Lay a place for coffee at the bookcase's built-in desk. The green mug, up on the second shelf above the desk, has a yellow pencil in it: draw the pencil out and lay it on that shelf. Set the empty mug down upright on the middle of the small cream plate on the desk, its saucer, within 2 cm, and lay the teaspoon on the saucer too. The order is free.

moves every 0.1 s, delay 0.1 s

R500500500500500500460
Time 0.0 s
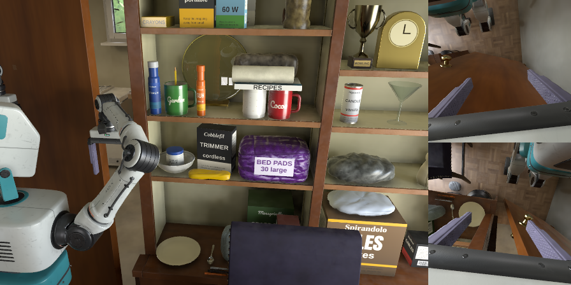C521 R409642535500600500401500512128e448597475 L293621575500600500401500512128e262590516

R503505499500500500460e505504501
R507512499500500499460e513511503
R515523498501500498460e519517501
R522535496501500496460e523521495
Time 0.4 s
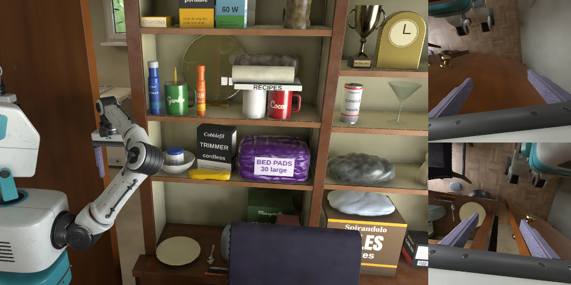C521 R411645535501600500401501512086e451599475 L293621575500600500401500512128e262590516

R528545494501501496460e523522488
R532551494501501495465
R533553493501500495500
R533554493501500495500
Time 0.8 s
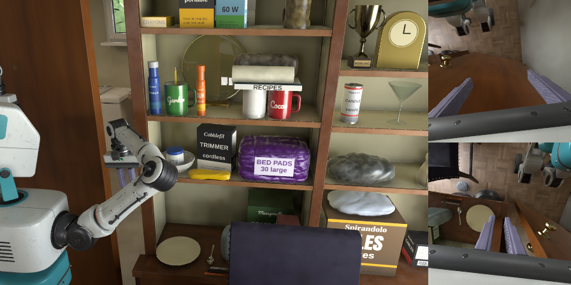C521 R424666532508600502401508513022e461609472 L293621575500600500401500512128e262590516

R534554494501500494500
R534553494502500494500
R534552495502501495500
R535551497501501494500e521572498
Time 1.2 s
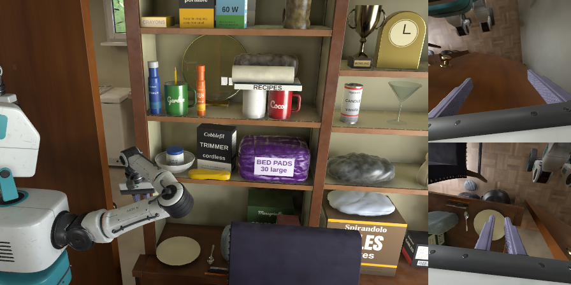C521 R439690529515599504402515514022e473628467 L293621575500600500401500512128e262590516

R537549503501500493500
R539547510501500494500
R542544516501501493500e498562498
R544543519501501493500e496531494
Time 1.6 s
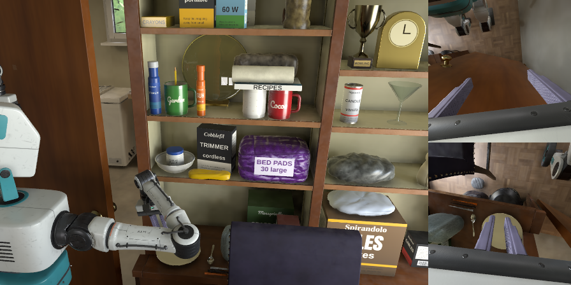C521 R455712532522597506403521514022e479664467 L293621575500600500401500512128e262590516

R546541521502501492500
R546540523502501492500
R545539523501501493500
R544537523501500493500
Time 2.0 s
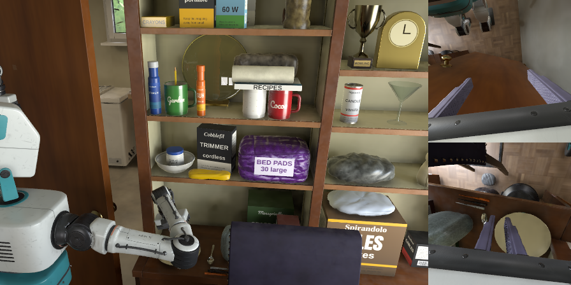C521 R476733543533594507407532516022e478671467 L293621575500600500401500512128e262590516

R542534525500500494500
R539530527498501495500
R534524528495501496500
R528517527492500496500
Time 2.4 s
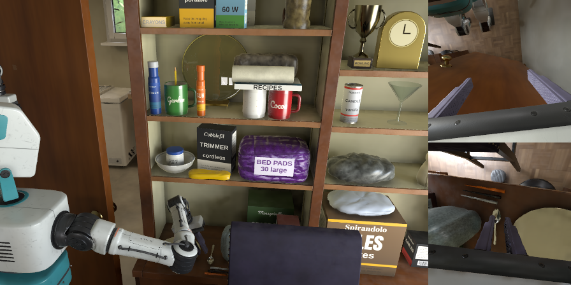C521 R491745553539592505409538515022e475683473 L293621575500600500401500512128e262590516

R521510522492500497500
R514505515494500498500
R509503507497500499500
R505501502
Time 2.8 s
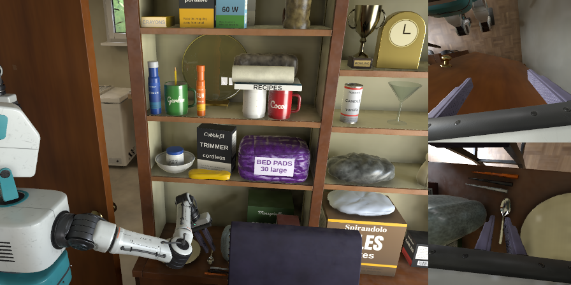C521 R498749562542591495410542510022e469693489 L293621575500600500401500512128e262590516

hold
hold
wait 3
R501500499
hold
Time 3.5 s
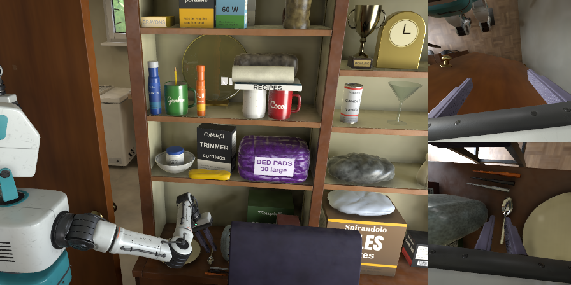C521 R499749562542591495410542510022e469693490 L293621575500600500401500512128e262590516

hold
hold
R500503502500500500492
R500506504500501500500
R500510507
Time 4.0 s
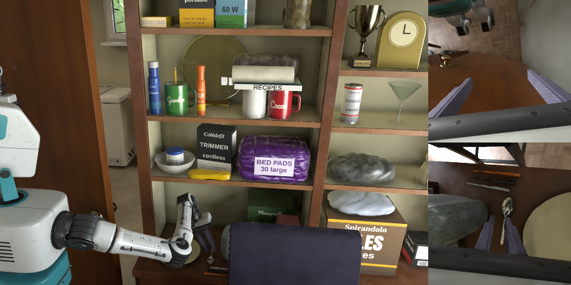C521 R499751563542591495410542511021e468694491 L293621575500600500401500512128e262590516

R500513508
R500513506
R500511505
R500508503
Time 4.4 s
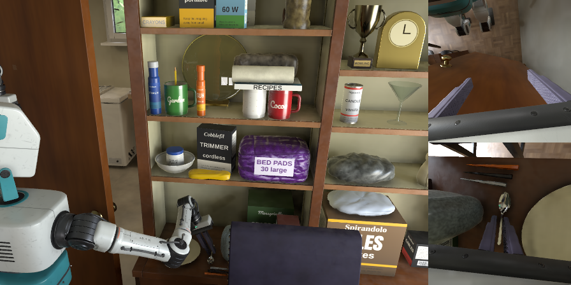C521 R499756565542591495410542511014e466695493 L293621575500600500401500512128e262590516

R500505501500501500500
R500503500
hold
hold
R500502500500500500486
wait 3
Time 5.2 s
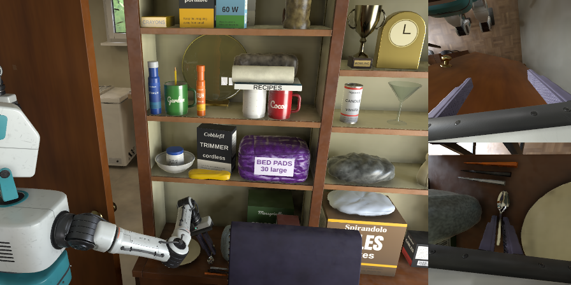C521 R499757566542591494410542512014e465696495 L293621575500600500401500512128e262590516

hold
hold
R499500499
R499497499
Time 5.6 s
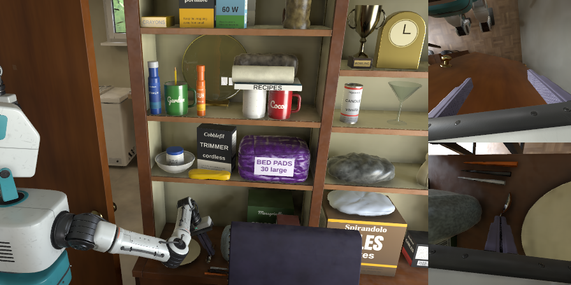C521 R499757566542590495410543512002e465696494 L293621575500600500401500512128e262590516

R500491497
R500486496
R500486496
R500489497
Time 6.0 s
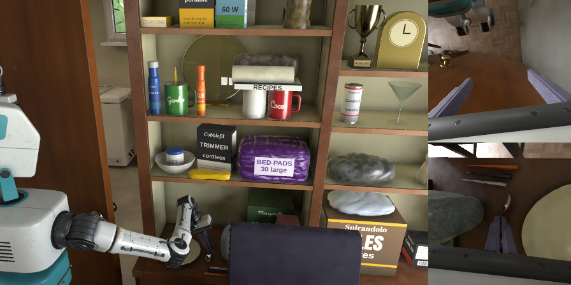C521 R499753564542591495410542512002e467695493 L293621575500600500401500512128e262590516

R500493499
hold
hold
hold
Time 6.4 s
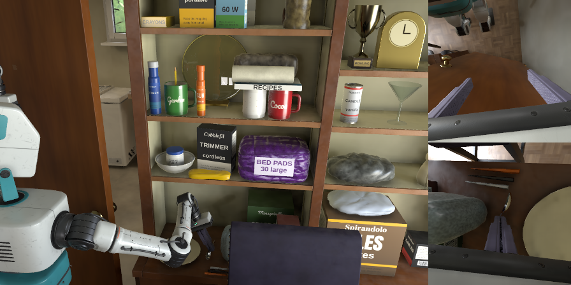C521 R499750564542591494410542512002e467694493 L293621575500600500401500512128e262590516

hold
hold
R499500500
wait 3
R498500500500496500500
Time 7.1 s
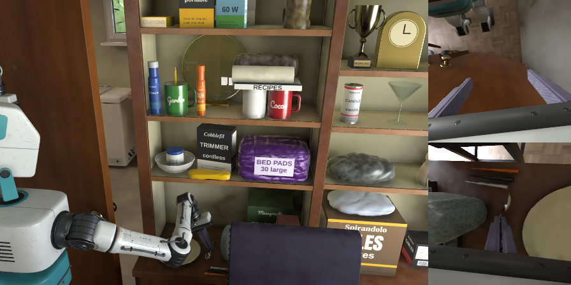C521 R498751564542591494410542512002e467694493 L293621575500600500401500512128e262590516

R496500500501492499500
R494500498502486498500
R491500498503481497500
R489500498504477497500
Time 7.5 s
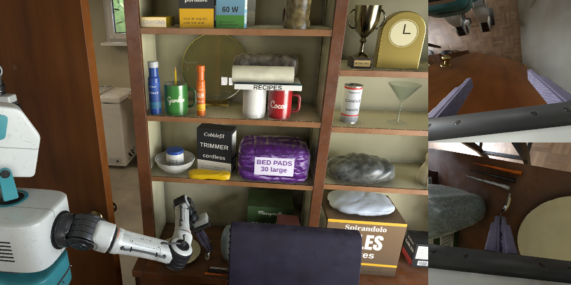C521 R496751563545589506411545495002e470692485 L293621575500600500401500512128e262590516

R487500498504475497500
R486499498503474496500
R485499497503474496500
R484499497504474497500
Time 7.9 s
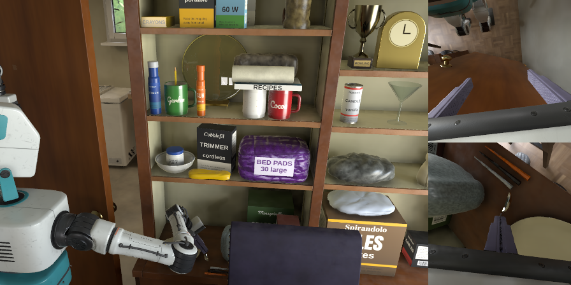C521 R490750563544586525420551468002e475684474 L293621575500600500401500512128e262590516

R484499498504474497500
R484500498504474497500
R483500498504474497500
R482499497504474497500e498454503
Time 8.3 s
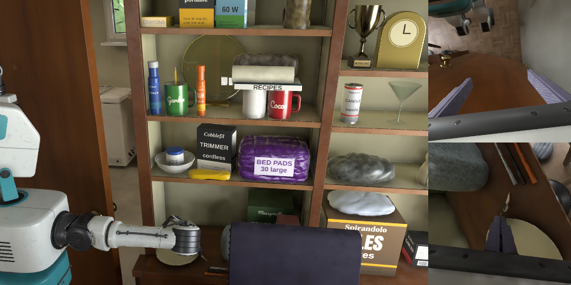C521 R483750561533581549445559441002e479656467 L293621575500600500401500512128e262590516

R482499496503474497500e497466499
R483499496503474497500e497474497
R482499496504474496500
R482500496504474496500
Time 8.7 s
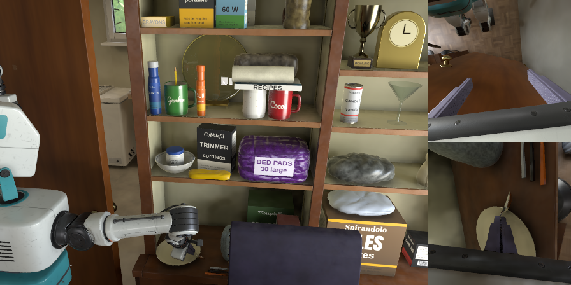C521 R475750559515576563475564428002e478644466 L293621575500600500401500512128e262589516

R482500495504474497500
R483500495504476497500
R484501495503479497500
R486504495503484497500
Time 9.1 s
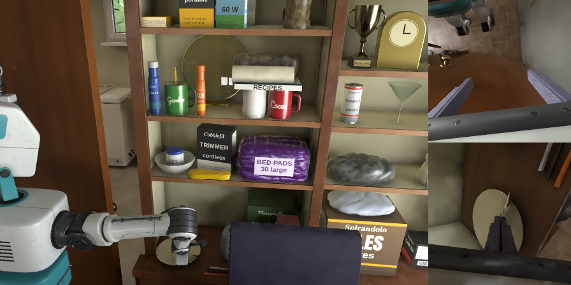C521 R468750557496573568502569427002e477644462 L293621575500600500401500512128e262589516

R488507496503489497500
R490507498503493497500
R493507498502496498500
R494505499502497499500
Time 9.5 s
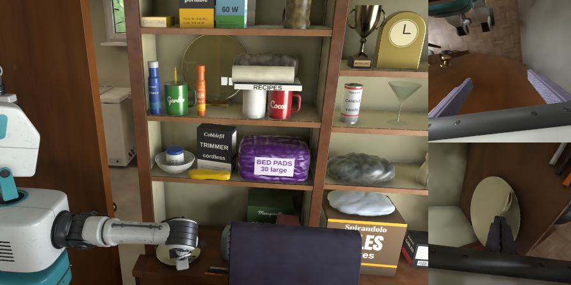C521 R463753556489570570516571432002e477650457 L293621575500600500401500512128e262589516

R496503500501498499511
hold
R500501499500500500500
hold
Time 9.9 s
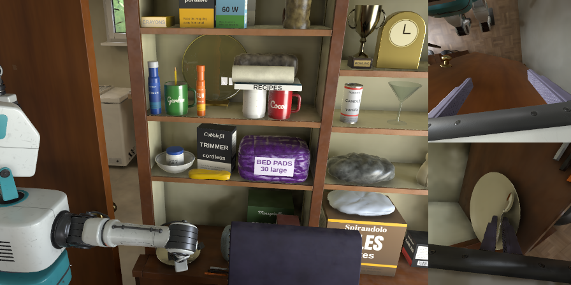C521 R461754556488569571519572433013e477653456 L293621575500600500401500512128e262589516

hold
hold
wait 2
R500496497
R501491494
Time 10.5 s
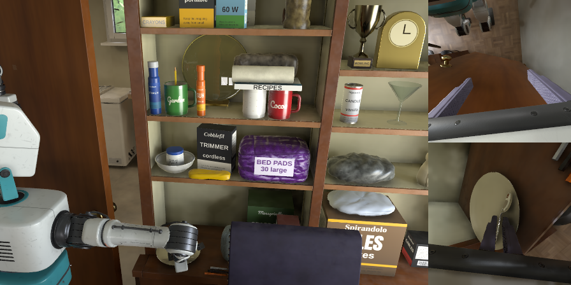C521 R462754555488569571518572433013e477653455 L293621575500600500401500512128e262589516

R500483491500500499500
R499473490501499498519
R498460493501498497500
R497450497502497495500
